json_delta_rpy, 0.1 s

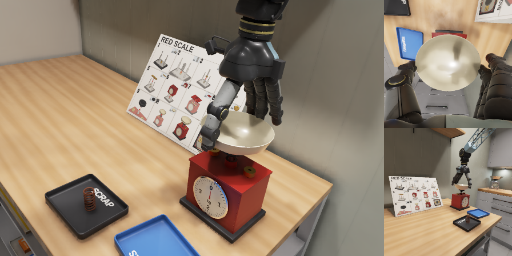R 621 -470 225, -1 0 -100, 91 -42 -1, 142, tips 0 -84 176, 30 94 176, 0 81 179, -30 104 173. Camera 72 -541 514, 84 25 -49, 34 -94 9

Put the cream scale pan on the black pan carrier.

{"arm": {"grip": 0.96, "thumb": {"thumb_x": 0.0, "thumb_y": -2.1, "thumb_z": 0.0}, "index": {"index_x": 0.0, "index_y": 3.9, "index_z": -1.9}, "middle": {"middle_x": 0.0, "middle_y": 5.0, "middle_z": 0.7}, "ring": {"ring_x": 0.0, "ring_y": 1.7, "ring_z": -1.5}}}
